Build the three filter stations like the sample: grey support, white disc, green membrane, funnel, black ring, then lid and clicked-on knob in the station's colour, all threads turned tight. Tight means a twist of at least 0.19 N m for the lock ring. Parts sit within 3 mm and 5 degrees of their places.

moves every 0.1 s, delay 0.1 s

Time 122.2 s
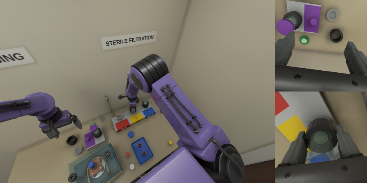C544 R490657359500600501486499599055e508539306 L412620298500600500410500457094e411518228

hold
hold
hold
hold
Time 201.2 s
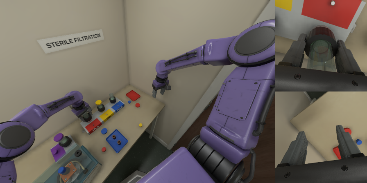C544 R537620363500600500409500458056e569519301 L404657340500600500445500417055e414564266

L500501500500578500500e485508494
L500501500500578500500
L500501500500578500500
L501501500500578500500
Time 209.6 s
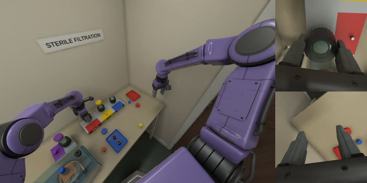C544 R537620363500600500409500458056e569519301 L404658340500600500568500427055e421562268

L500500499500569500500
L500500499500576500500e484503495
L500500499500578500500
L500500500500578500500
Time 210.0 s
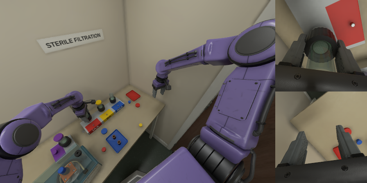C544 R537620363500600500409500458056e569519301 L404658340500600500526500403055e419563267

L500500500500578500500
L500500500500578500500
L500500500500578500500
L500500500500578500500
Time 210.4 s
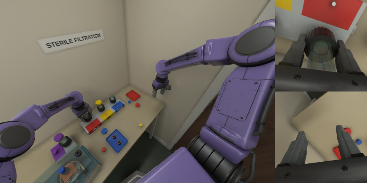C544 R537620363500600500409500458056e569519301 L404658340500600500438500422055e414564266

L500500500500578500500e486509496
L500500500500578500500
L500500500500578500500
L500500500500578500500
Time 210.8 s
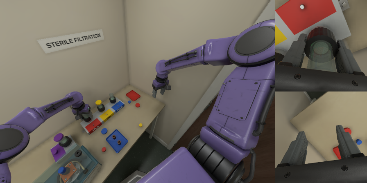C544 R537620363500600500409500458056e569519301 L404658340500600500400500493055e410566265

L501500500500578500500
L501500500500578500500e489511495
L501500500500578500500
L501500500500578500500
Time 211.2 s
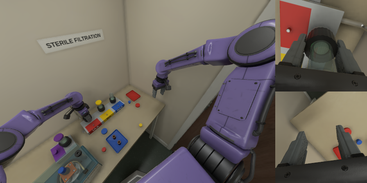C544 R537620363500600500409500458056e569519301 L404658340500600500428500569055e407569263

L501500500500574500500
L501500500500555500500
L501500500500533500500
hold
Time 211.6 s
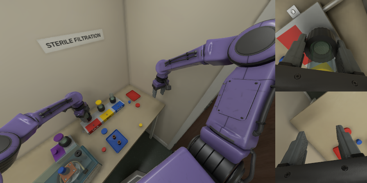C544 R537620363500600500409500458056e570519301 L404658340500600500490500600055e405572262

hold
hold
hold
L501500500500477500510
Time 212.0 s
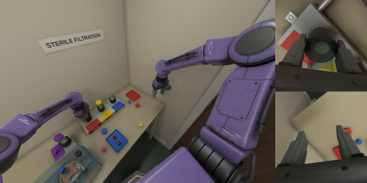C544 R537620363500600500409500458056e569519301 L404658340500600500510500600055e404572262

L501500500500454500509e503496501
L501500500500434500500
L501500500500425500500
L501500500500422500500
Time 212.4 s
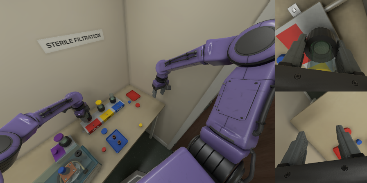C544 R537620363500600500409500458056e569519301 L404658340500600500475500597055e405572262

L501500500500421500500
L500499500500422500500
L499499500500422500500e509492503
L500499499500422500500
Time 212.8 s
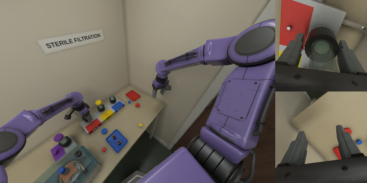C544 R537621363500600500409500458056e569519301 L404658340500600500412500547064e408568264

L499499500500422500500
L500500500500422500500
L500500500500422500500
L500499500500422500500
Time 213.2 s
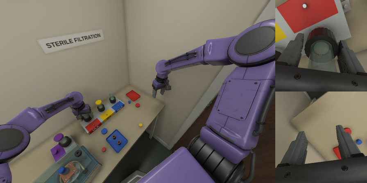C544 R537620363500600500409500458056e569519301 L404658340500600500406500467064e412566265

L500499500500422500500
L500500500500422500500e511496504
L500500500500422500500
L499500500500422500500
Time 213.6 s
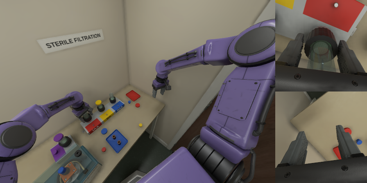C544 R537620363500600500409500458056e569519301 L404658340500600500451500413064e416564267

L500500500500422500500
L500500500500422500500
L500500500500429500485
L500500500500468500500
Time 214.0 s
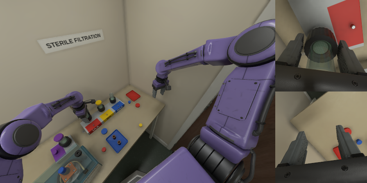C544 R537620363500600500409500458056e569519301 L404658340500600500542500409064e420563268

L500499500500513500500
L500499499500551500500
L500499499500569500500e486502495
L500499499500576500500
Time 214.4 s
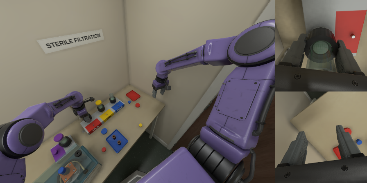C544 R537620363500600500409500458056e569519301 L404658340500600500552500415055e421563268

L500499499500577500500
L500499500500578500500
L500499500500578500500
L500499500500578500500
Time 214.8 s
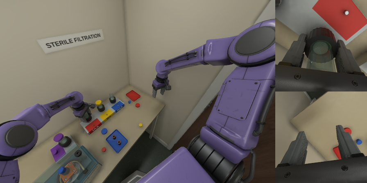C544 R537620363500600500409500458056e569519301 L404658340500600500475500403055e416564267

L500499500500578500500
L500499500500578500500e484508494
L500499500500578500500
L500499500500578500500
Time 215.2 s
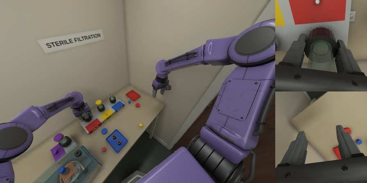C544 R537620363500600500409500458056e569519301 L404658340500600500411500454055e413565265

L500499500500578500500
L501499500500578500500
L501499500500578500500
L501499500500578500500
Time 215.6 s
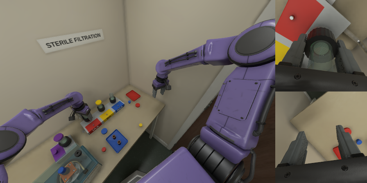C544 R537620363500600500409500458056e569519301 L404658340500600500406500534055e408568264

L501499500500578500500
L501499500500578500500e490512496
L501499500500574500500
L501499500500555500500
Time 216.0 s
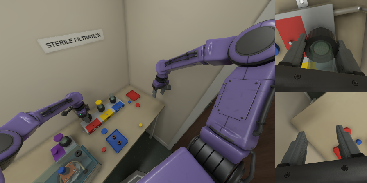C544 R537620363500600500409500458056e570519301 L404658340500600500462500592055e406570262

L501499500500533500500
hold
hold
hold
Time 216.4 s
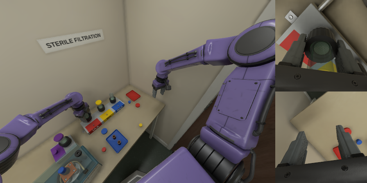C544 R537620363500600500409500458056e570519301 L404658340500600500507500600055e404573262

hold
L501499500500479500510
L501499500500458500509
L501500499500440500500
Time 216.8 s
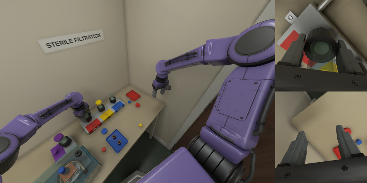C544 R537620363500600500409500458056e569519301 L404658340500600500507500600065e404573262

L500500500500432500500e507493504
L499500500500430500500
L499500500500429500500
L500500499500429500500
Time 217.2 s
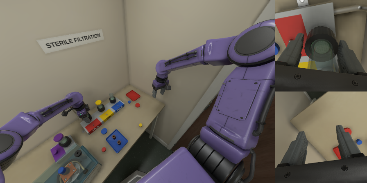C544 R537620363500600500409500458056e569519301 L404658340500600500444500583064e406570263

L500499500500429500500
L501500499500429500500
L500499500500429500500e509494504
L500500500500429500500
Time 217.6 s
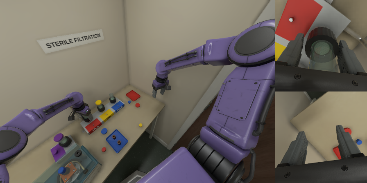C544 R537620363500600500409500458056e569519301 L404658340499600500402499522064e409568264

L499500500500429499500
L500500500500429500500
L500499500500429500500
L500499500500430500500
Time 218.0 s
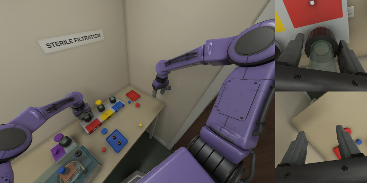C544 R537620363500600500409500458056e569519301 L404659340500600500410500457064e412566265

L500500499500430500500
L500500500500430500500
L500500500500429500500e510497503
L500500500500429500500
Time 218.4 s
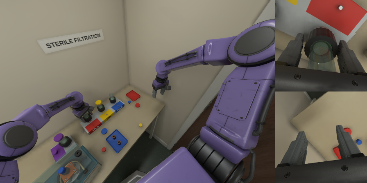C544 R537620363500600500409500458056e569519301 L404658340500600500472500404064e416564267

L500500499500429500500
L500500499500429500500
L500500500500436500485
L500499500500473500500
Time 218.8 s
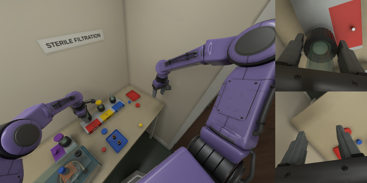C544 R537620363500600500409500458056e569519301 L404658340500600500546499411064e420563268

L501499500500516500500
L500499499500552500500
L500499500500570500494
L500499500500576500500e485504495
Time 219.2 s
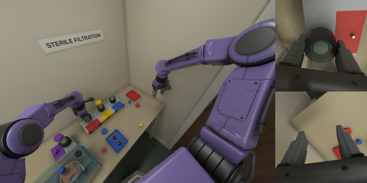C544 R537620363500600500409500458056e569519301 L404658340500600500553500415055e421563268

L500499500500578500500
L500499500500578500500
L500499500500578500500
L500499500500578500500
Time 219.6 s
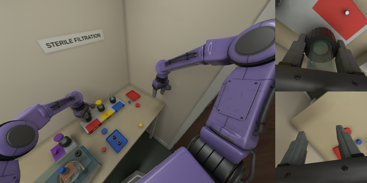C544 R537620363500600500409500458056e569519301 L404658340500600500475500403055e416564267

L500499500500578500500
L500499500500578500500e485507494
L501499500500578500500
L501499500500578500500
